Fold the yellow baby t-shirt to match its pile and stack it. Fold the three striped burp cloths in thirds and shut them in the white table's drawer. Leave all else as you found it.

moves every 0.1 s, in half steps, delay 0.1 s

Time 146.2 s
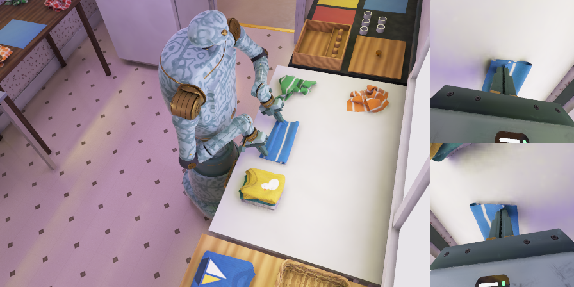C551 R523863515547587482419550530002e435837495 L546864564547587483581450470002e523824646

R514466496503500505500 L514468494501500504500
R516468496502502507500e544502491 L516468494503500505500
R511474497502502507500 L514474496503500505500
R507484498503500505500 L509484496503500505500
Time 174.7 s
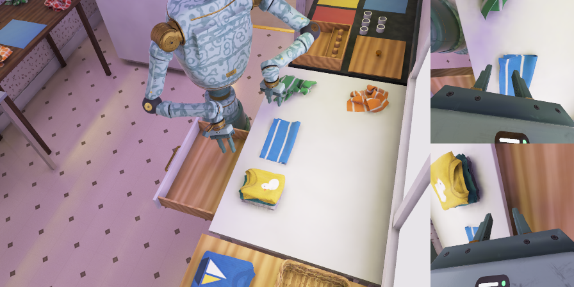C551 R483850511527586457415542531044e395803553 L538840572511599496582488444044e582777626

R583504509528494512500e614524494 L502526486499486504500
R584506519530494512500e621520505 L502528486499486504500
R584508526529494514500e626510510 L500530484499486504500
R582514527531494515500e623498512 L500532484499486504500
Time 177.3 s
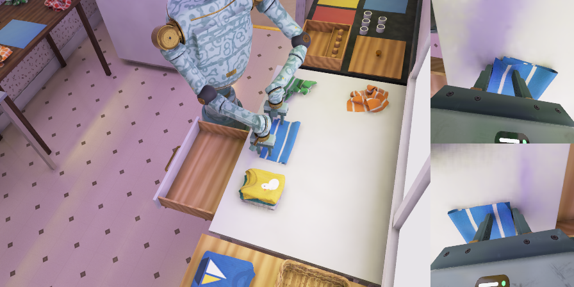C551 R522865517507600498406507534044e459802559 L540866564506600497594493465044e572789625

hold
R498502499 L500500500
R498504499 L500502500
R500504500 L500504500
R502504501 L500504500
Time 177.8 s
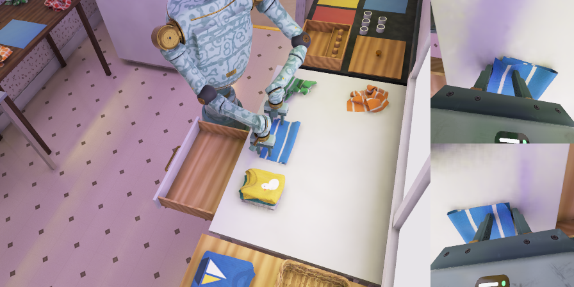C551 R521865517507600498406507534044e459802559 L540866564506600497594493465044e572789625

R500504500 L500504500
R500504500 L500504500
hold
hold
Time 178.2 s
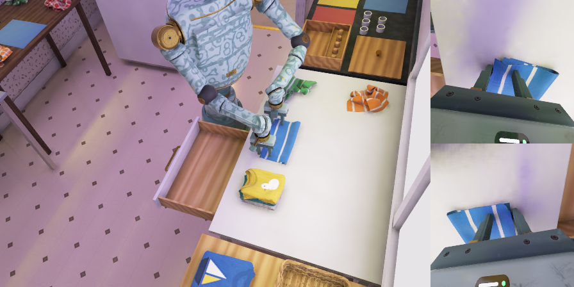C551 R522866517507600498406507534044e459802559 L540867564506600497594493465044e572790625

R499504502500500500497 L500504500500500500497
hold
R499504502500500500497 L500502500500500500497
hold
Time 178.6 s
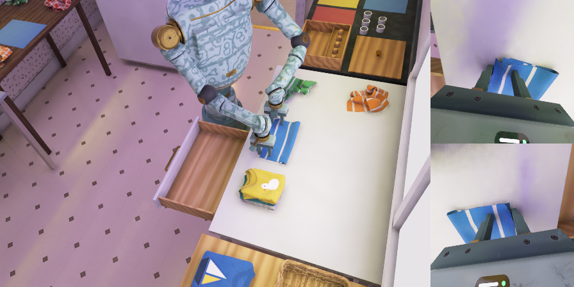C551 R522866517507600498406507534041e459802559 L540867564506600497594493465041e572790625

R498504501502500501497 L499502502500500500497
L499504502
R498506501500500500497 L499504502500500500497
hold
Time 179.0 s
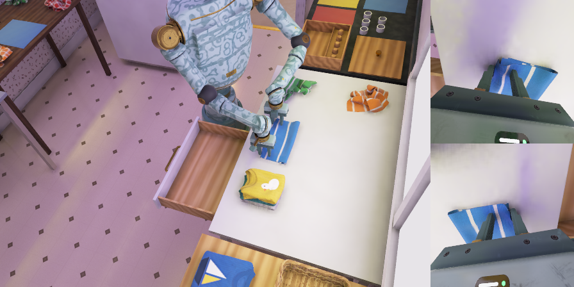C551 R522866517507600498406507534036e459802559 L540867564507600497593493465036e572790625

R498504501501500502497 L498504501500500500497
hold
R498506501501500502497 L498502501501500502497
L498504501
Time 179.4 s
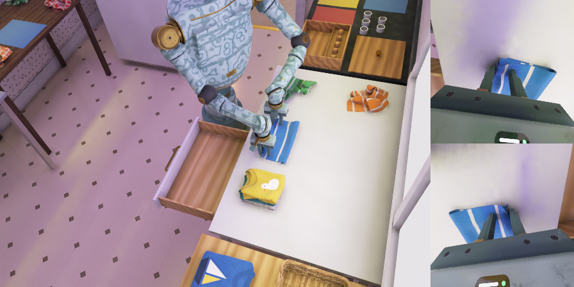C551 R522866517507600498406507534031e459802559 L540867564508600497593492465030e572790625

R496506501500500500497 L498504501500500500497
L498504501500500500500
R496506501502500501497 L498504501501500502497
hold
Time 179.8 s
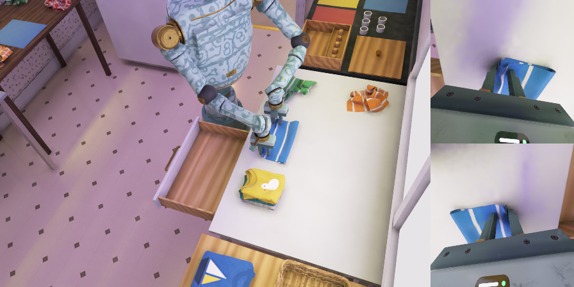C551 R522866517508600497406508534026e459802559 L540867564508600497593492465026e572790625

R496504501501500502497 L499502502500500500497
hold
R498506501499500502497 L498504501500500500497
hold
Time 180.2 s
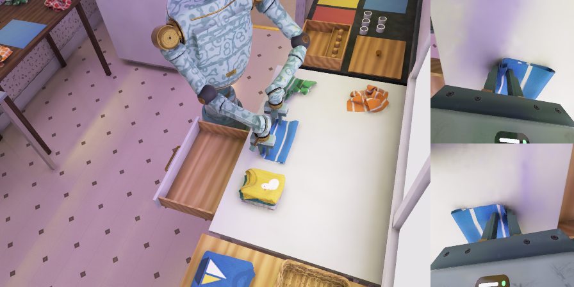C551 R522866517507600498406508534021e459802559 L540866564507600497593492465021e572790625

R496506501501500502497 L499504502501500502497
hold
R496506501502500501497 L499504502500498500497
hold
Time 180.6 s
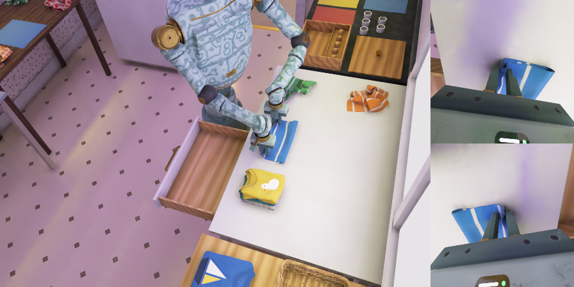C551 R522866517507600498406507534016e459802559 L540866564507600497593493465015e572790625

R496506501499500502497 L498504501500500500497
hold
R498504501
hold
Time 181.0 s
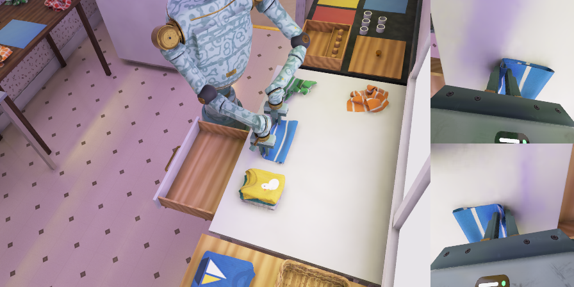C551 R522866517507600497406508534015e459802559 L540866564507600497594492465014e572790625

R498506501
R498506501502502501500 L499504502
hold
hold
hold
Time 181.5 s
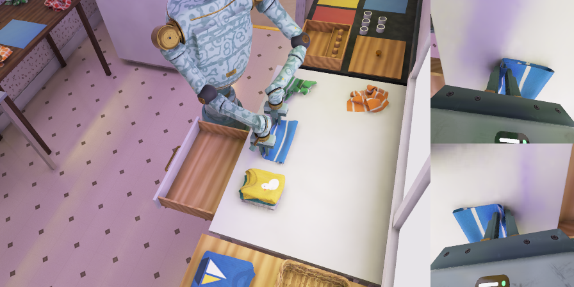C551 R522866517507600497407508535015e459802559 L540866564507600497593492465014e572790625

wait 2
R498496499501500502493 L499496502501500502493
R501488498501500502493 L502486501501500502493
R505474497 L504472499500500500494
R507460496 L507458498500500500495
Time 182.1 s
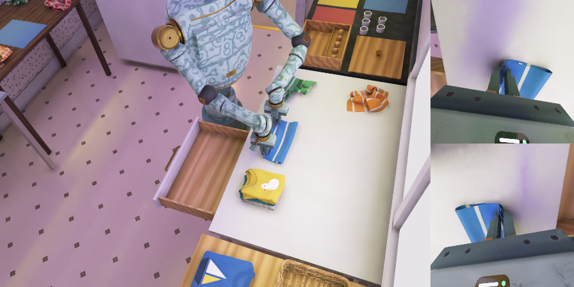C551 R522864517506600498406507535008e459802559 L540865564506600497594493465011e573789625

R512452495 L509450498500502500495
R514446494499502498500 L513446497501502498500
R518440497499504498500 L518442497501502496500
R518438497499506498500e505490483 L522438494499504496500
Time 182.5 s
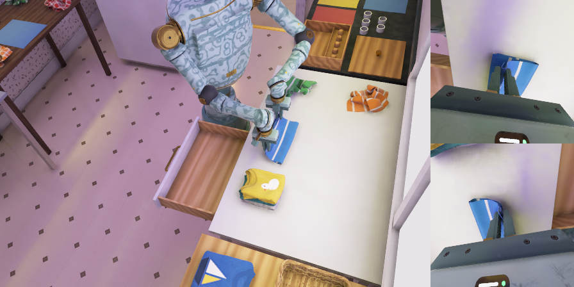C551 R525853516507600497407508535008e460800557 L543854563507600497593492464010e577785625

R515438500499508496500e500492484 L526438495499510496500
R509440507497514495500e496498491 L530440498499514496500
R501442517495522495500 L535442501497522495500
R492444527496528493500 L538444504496528493500
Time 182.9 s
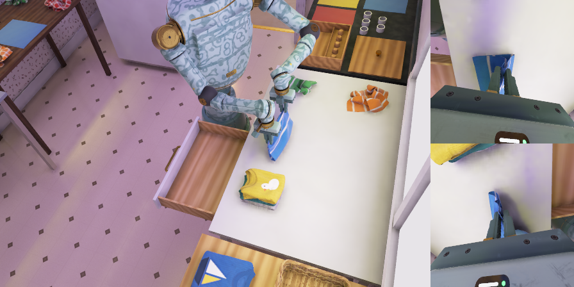C551 R527840516510599495410511543008e460799555 L549841562510599495590489457010e582778625

R488448534496530493500 L538448504496530493500
R488454536495532495500 L534454503496532493500
R488462536495532495500 L531462500496532493500
R486468536495532495500e484510506 L528466497493532494500
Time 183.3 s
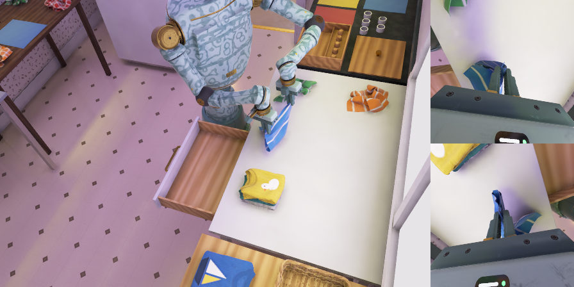C551 R525829524514598488425519563008e456803558 L557830563513598488575482436010e588770631

R485472537497532495500 L526470497493532494500
R484474535497532497500 L522474496495530495500
R488482530497524497500 L516482496497524497500
R492490521496516499500 L509490496497516497500
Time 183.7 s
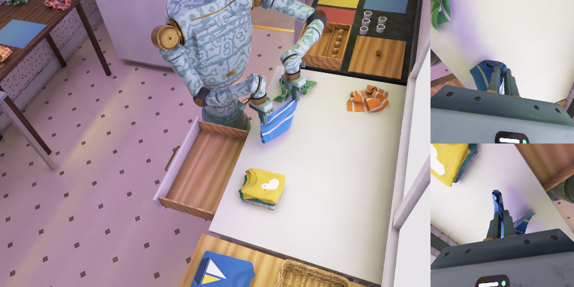C551 R522824532514597482441523577007e453805559 L562824562513597482559478422010e591767635

R495496509498510499500 L504496499
L502498501498502499500
hold
hold
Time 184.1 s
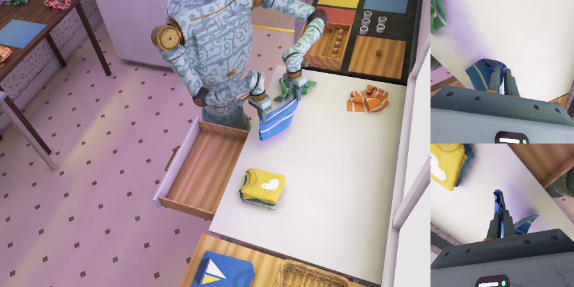C551 R521823533514597480444524580007e453805560 L563824561513597480556476421010e591767636

hold
hold
hold
hold
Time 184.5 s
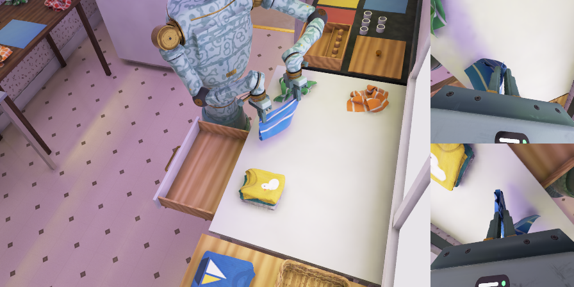C551 R521823533514597481444524580007e453805560 L563824562513597480556476421010e591767636

hold
hold
hold
hold
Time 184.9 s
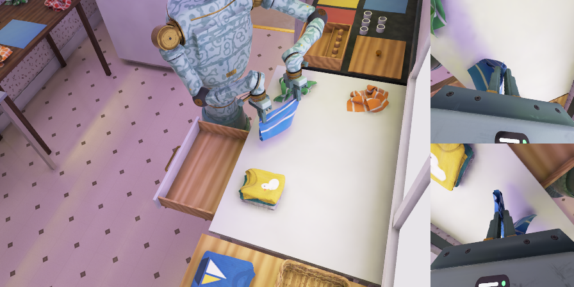C551 R521823533514597481444524580007e453805560 L563824562513597480556476421010e591767636

hold
hold
hold
hold
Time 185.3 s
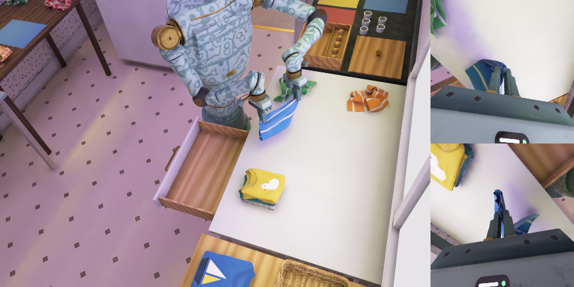C551 R521823533514597480444524580007e453805560 L563824562513597480556476421010e591767636

hold
hold
hold
hold
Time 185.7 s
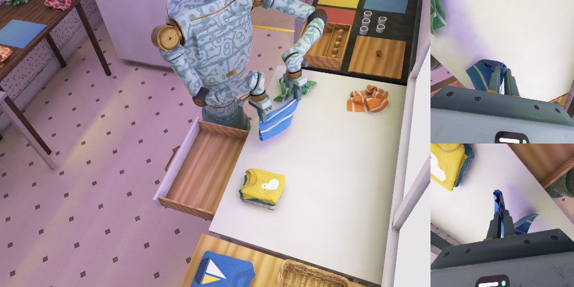C551 R521823533514597480444524580007e453805560 L563824562513597480556476421010e591767636

hold
hold
hold
hold
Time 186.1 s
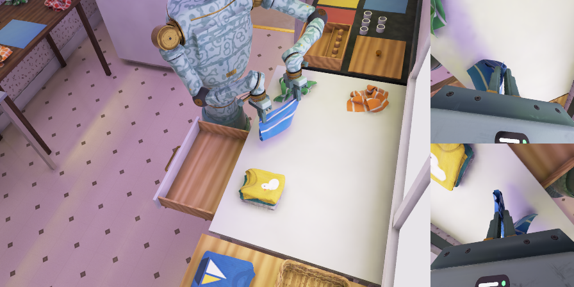C551 R521823533514597481444524580007e453805560 L563824562513597480556476421010e591767636

hold
hold
hold
hold
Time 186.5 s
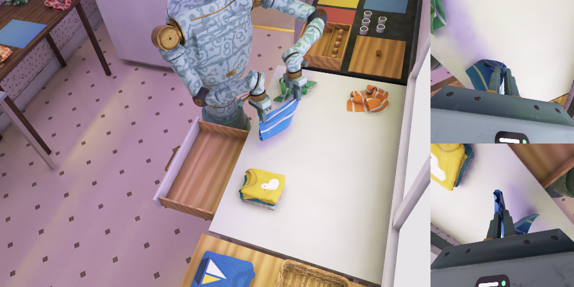C551 R521823533514597481444524580007e453805560 L563824562513597480556476421010e591767636

R508502494498496499500 L505502497501498498500
R518506486495490496500 L512504495501494498500
R528512481491484493500 L517508490499490498500
R534516476488482490500 L518510488497488497500
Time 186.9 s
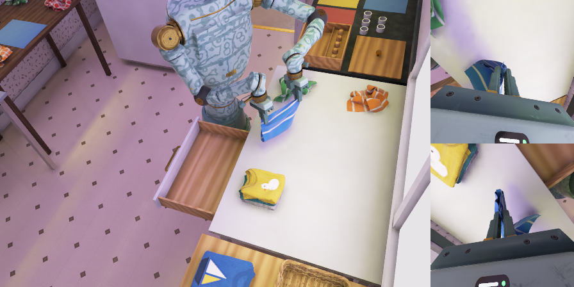C551 R524824531516596479441526576007e454805561 L564824561515597481558476422010e591767636

R532518474489482489500e500504515 L515512490497486497500
R528522475489482489500e490504497 L509514490497486497500
R520524472491482489500e486506498 L503516490497486497500
R515526475493482490500 L498518491497488497500
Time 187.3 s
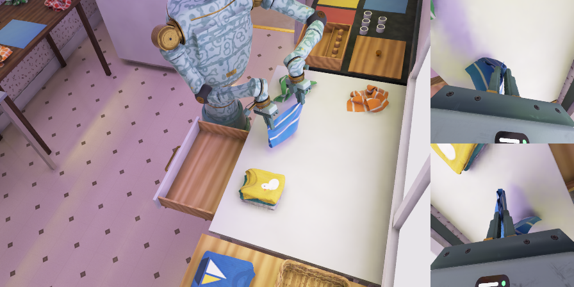C551 R531829524527593474433537564007e454806565 L567828558519596480566472430010e590769634

R513530475492484492500 L496522491497488497500
R512534472492484492500 L493524490497488497500
R508536473492484492500 L491524487495488495500
R503536474493484490500 L491524487495488495500
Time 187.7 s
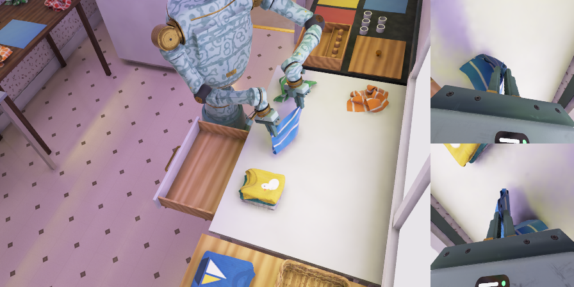C551 R534835519535590474429544555007e453807566 L566832556523595480570469436010e588772632

R500536477494484492500 L491524489497490497500
R495536482495486495500 L488522490497492497500
R490536485497486497500 L486522490497492497500
R487538488499488498500 L484522491497492497500
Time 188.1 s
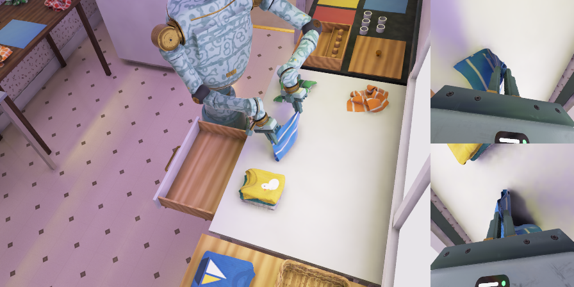C551 R533844514542587475425549544007e450809567 L564838553528594479574465443010e584776628

R482538491501488498500 L481522493499492498500
R479536494500488500500e489506509 L479520492499494498500
R480530497500492500500e492506512 L483516495499496498500
R488520499500494500500 L486510498
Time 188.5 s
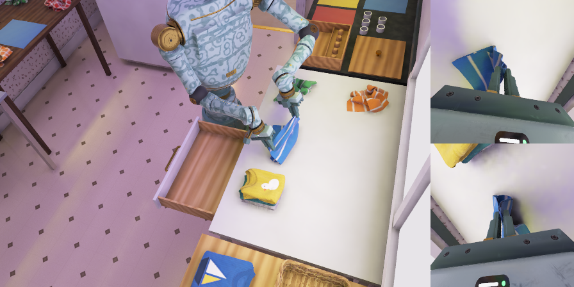C551 R530851513545587478422550538007e447809568 L560842552530593479576463446010e581779625

R492510500 L494504500500498500500
L498500499
hold
hold
hold
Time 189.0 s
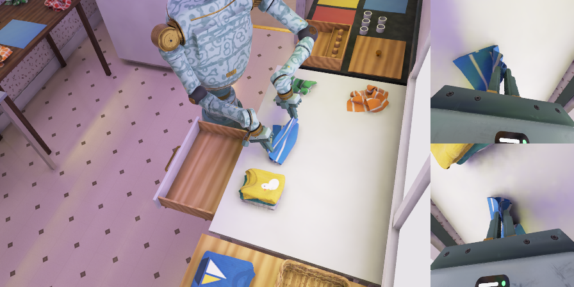C551 R528853513545587479421550537007e446810568 L559843551531593480577463447010e580780624

R496502499 L494504500499498498500
R492508498499498502500e504500507 L487510501499496498500
R489512495e507500510 L479516500497496497500
R487514494501498502500e504500507 L475520501497494497500
R487516496501496504500 L473524501497492495500
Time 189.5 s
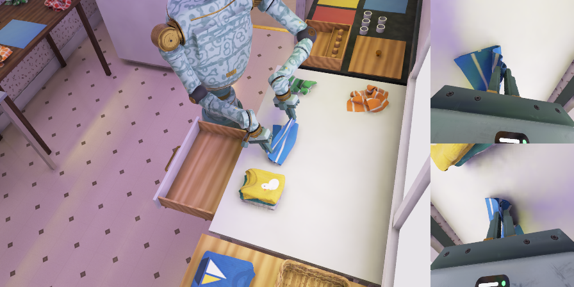C551 R527855512544587480421549536007e447810570 L556846551533592479577461450010e577783623

R485514496501496504500 L475524501497492495500
R485514494501498504500 L475524501495494495500
R485514494503500505500e506498502 L476524504495496495500
R487514494502500507500 L476526504497498495500
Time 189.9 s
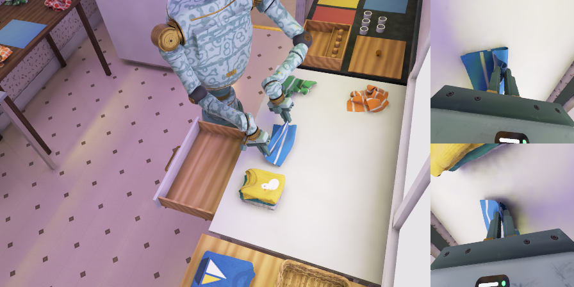C551 R524858511542589481419546535007e446810569 L551850551537590479578457455010e573786621

R487512496502500507500 L478528504499498496500
R485512496502500507500 L476526504497496497500
R487512496504500507500e507498496 L478526504497496495500
R488510497504500509500e510496494 L478528504497496495500
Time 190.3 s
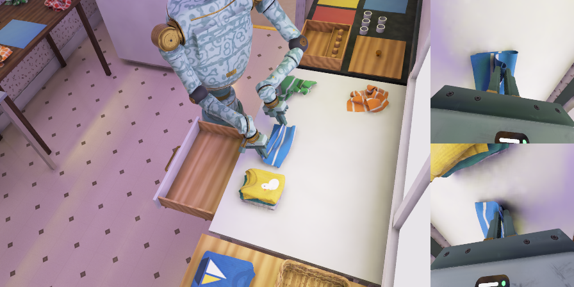C551 R521861510538591483416542536007e447810568 L547856552541589478578454458010e568790620

R490508497504500509500 L481526503497498495500
R491506495504500507500 L483520501
R494504498503500505500 L489516503499498498500
hold
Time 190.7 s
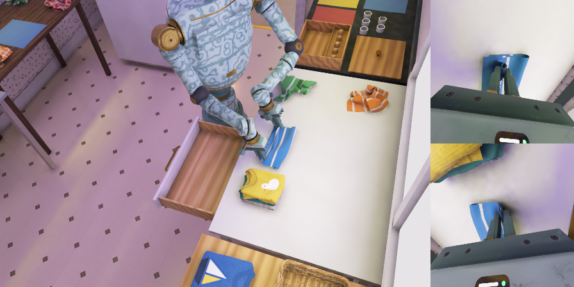C551 R519863509532594486414535537007e449809566 L542862553544587477577450460010e563794619

hold
hold
R500500500
hold
hold
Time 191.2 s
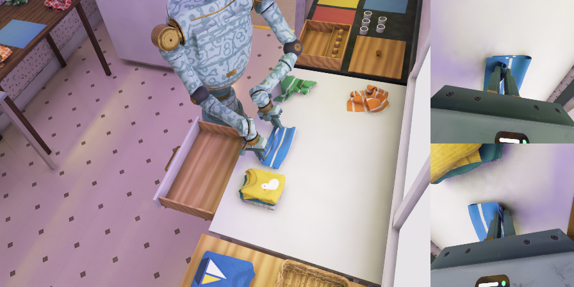C551 R519864509532594486414534537007e449809566 L542863553545586477577450461010e562794619

L505498497501502498500
L510498494499504498500
L515498492499506498500
L520500489499506498500
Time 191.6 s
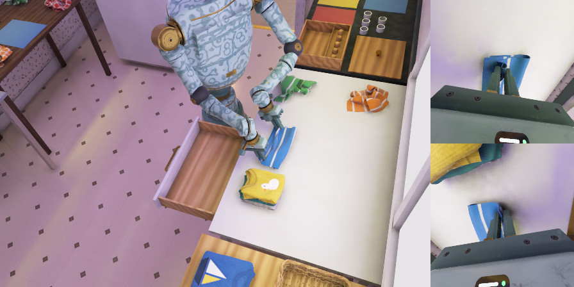C551 R519864509532594486414535537007e449809566 L544862552545586475575448459010e563794619

L520502489500504500500
L517504490501504502500
L512504493
L509506496501502502500
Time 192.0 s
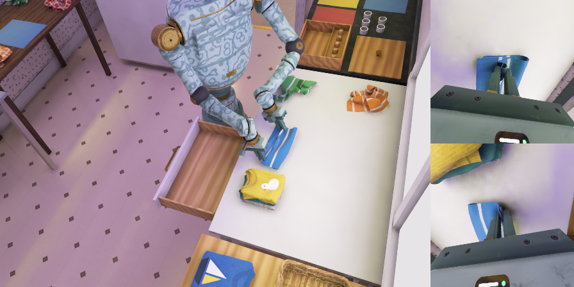C551 R519864509532594486414535537007e449809566 L547863550544586475574449457010e565792619

L505504497
L502500499
hold
hold
L499498502502498507500
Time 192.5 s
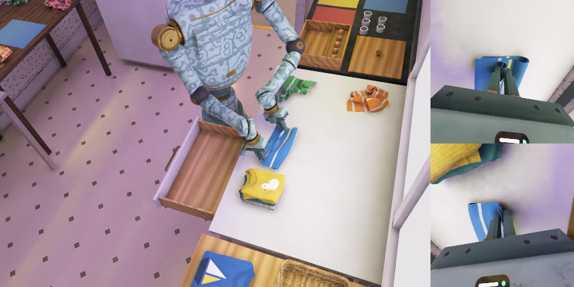C551 R519864509532594486414535537007e449809566 L548864549543587475575450456010e565792619

L498498501506498514500
L498498501513496522500
L497498503515496527500e514482494
L495496503515496529500
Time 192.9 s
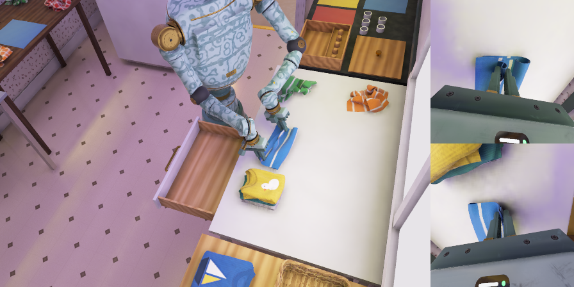C551 R519864509532594486414535537007e449809566 L548864549535591480579459455010e567790619

L495494503515496527500
L495496503513496522500
L495496503508496517500
L498498501504498509500
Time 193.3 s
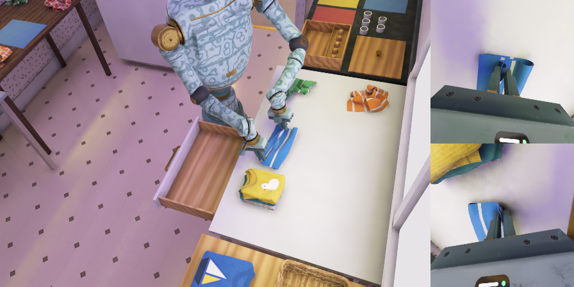C551 R519864509532594486414535537007e449809566 L547863550516598491587482455010e569787618

hold
hold
L500498500
L499498502500500500538
L495498505502498501500
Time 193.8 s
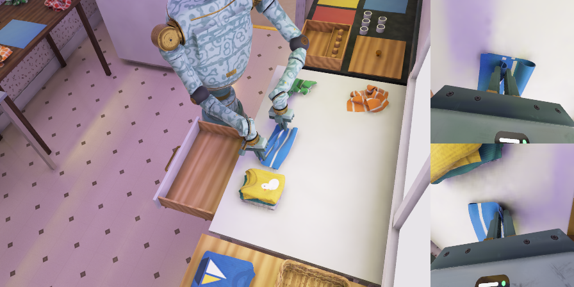C551 R519864509532594486414535537007e449809566 L547863550513599492588485455010e569787618

L486498506503496503500
L479500509504496507500
L476502512506494510500
L478504511506494508500
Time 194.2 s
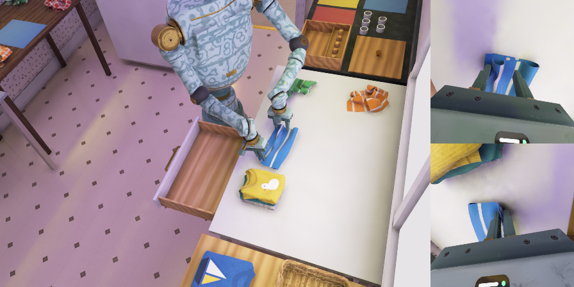C551 R519864509532594486414535537007e449809566 L544863552510599495590489457048e569788617

L485504508503496505500
L493504504
hold
hold
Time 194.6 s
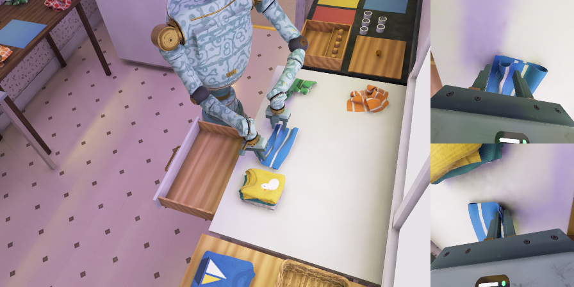C551 R519864509532594486414535537007e449809566 L541864553507600497591492459048e568788618

hold
L498502499501504502500
L496506499501506502500
L494508498501508502500
L496508499501508502500
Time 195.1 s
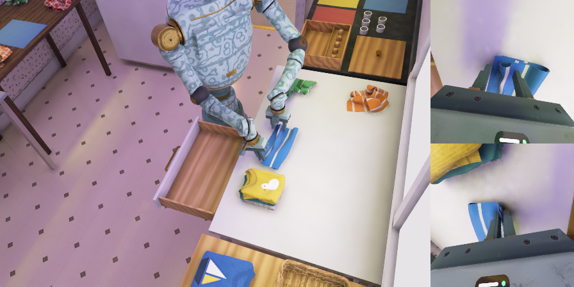C551 R519864509532594486414535537007e449809566 L541864553506600498590494457048e568789617

L498506499
hold
hold
L500498500
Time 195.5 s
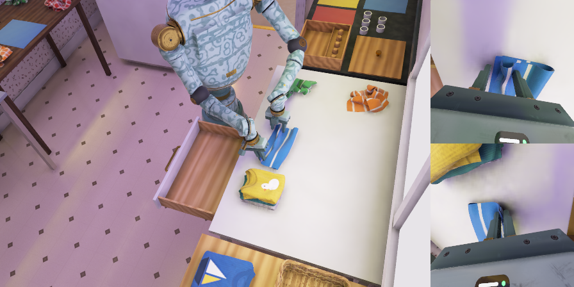C551 R519864509532594486414535537007e449809566 L540866552505600498589495454048e567789617

hold
L500500500
L500502500
L500504500
L500504500
hold
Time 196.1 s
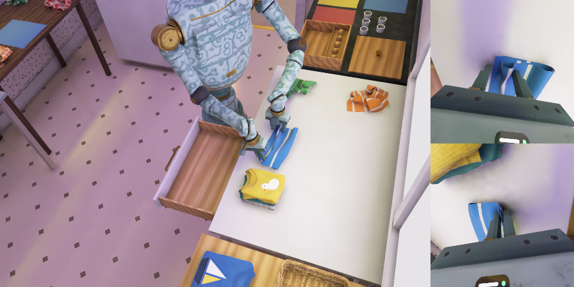C551 R519864509532594486414535537007e449809566 L540866552505600498589495454048e567789617

hold
L499502502500500500497
hold
hold
L500500500499500502497
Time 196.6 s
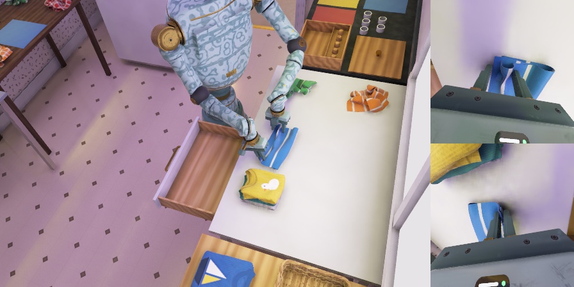C551 R519864509532594486414535537007e449809566 L540867552505600498589495454045e567789617

hold
L499502502500500500497
hold
L498504501500500500497
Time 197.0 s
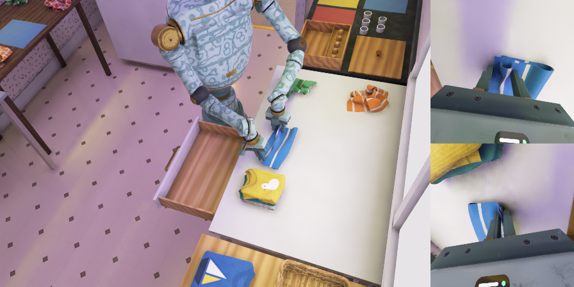C551 R519864509532594486414535537007e449809566 L540867552505600498589495454039e567789617

hold
L499504502501500502497
hold
L498504501500500500497
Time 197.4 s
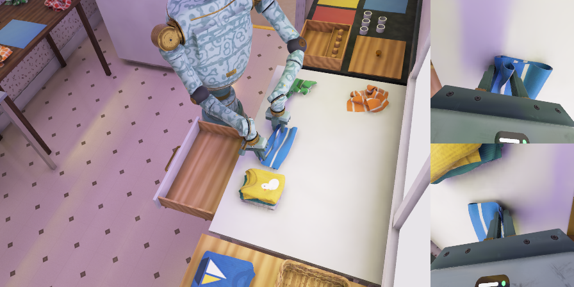C551 R519864509532594486414535537007e449809566 L540867552504600498589495454034e567789617

L498504501500500500500
L498504501499500502497
hold
L499502502502500501497
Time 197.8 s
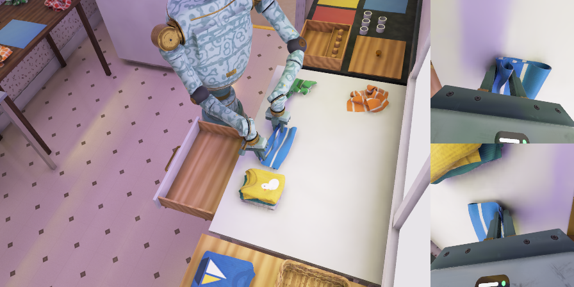C551 R519864509532594486414535537007e449809566 L540866552505600497589495454029e567789617

L499504502502500501500
L498504501499500502497
hold
L499504504500500500497
